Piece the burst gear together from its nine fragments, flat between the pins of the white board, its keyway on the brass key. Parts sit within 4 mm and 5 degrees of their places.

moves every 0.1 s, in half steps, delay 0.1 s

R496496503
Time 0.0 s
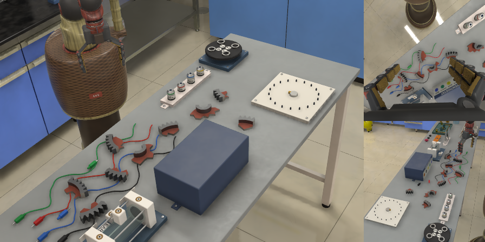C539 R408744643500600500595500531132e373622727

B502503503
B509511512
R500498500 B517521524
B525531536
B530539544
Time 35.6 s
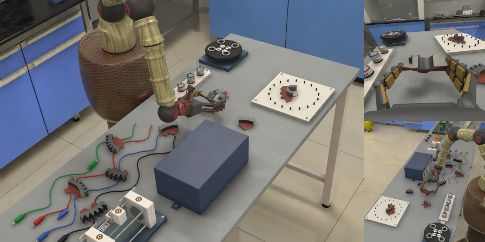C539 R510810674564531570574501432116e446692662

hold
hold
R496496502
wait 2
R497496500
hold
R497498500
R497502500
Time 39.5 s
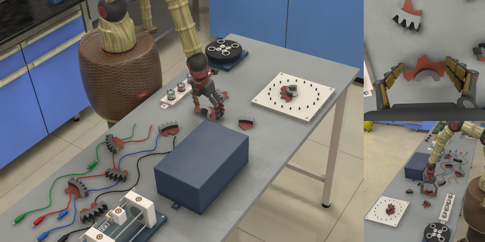C539 R505823669511599512573500432112e461660691

R497504500482498519500
R496502499486500512500
R494500500
R496498502499500501500
R496498502
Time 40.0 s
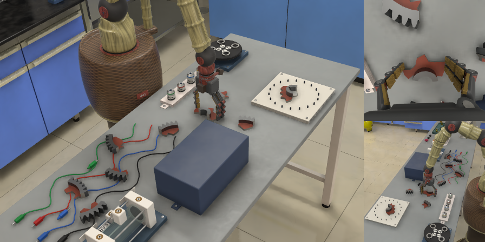C539 R505824669500600500574500432113e469659695

hold
R499494501
R499482501
R497466500500500500460
R496458502500500500460
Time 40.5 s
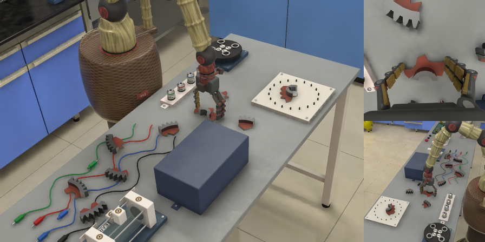C539 R505822669500600500574500432113e469659695

R496456502500496500460
R497458500500472500500
R499458499500446500460
R498460496500430500461
R501462493500424500500
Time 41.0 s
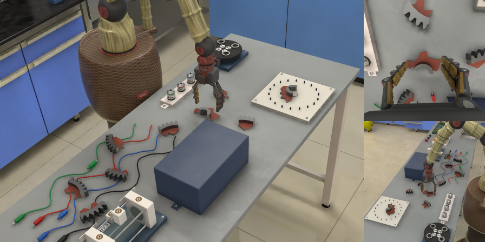C539 R505812669500600500588500453092e464652699

R503464491500422500500
R505468489500420500500
R508472483500420500500
R509476479500420500500
R512482476500422500500
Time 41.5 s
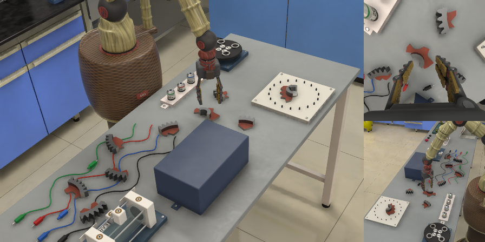C539 R507805666500600500598500522066e460648700

R514490474499424501500
R515500470499442501500
R514506471500462500500
R508504480500482500500
hold
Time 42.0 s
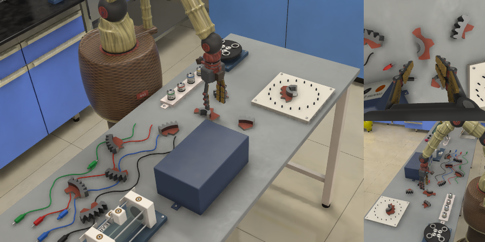C539 R512804659500600500574500567066e462650697

hold
hold
hold
hold
hold
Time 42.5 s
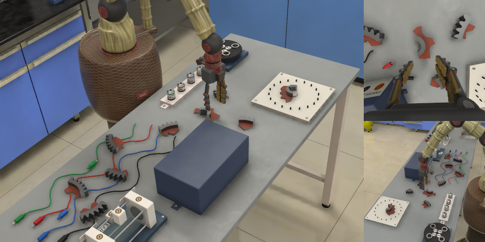C539 R512804658500600500574500567066e462650697

R496498499
hold
hold
hold
R486504512500500500463
R476512522
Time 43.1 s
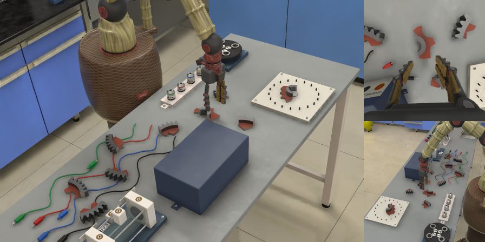C539 R511804658500600500574500567066e462650697

R465520530
R463524533
R468532528
R479536519
R487536510
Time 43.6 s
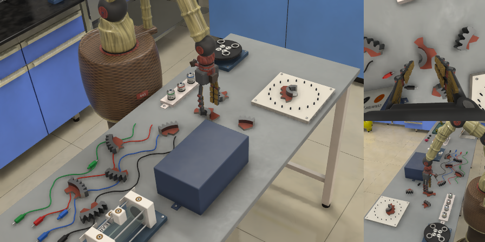C539 R505810665500600500574500567058e462651698

R494528503500500500463
R497514500
hold
hold
hold
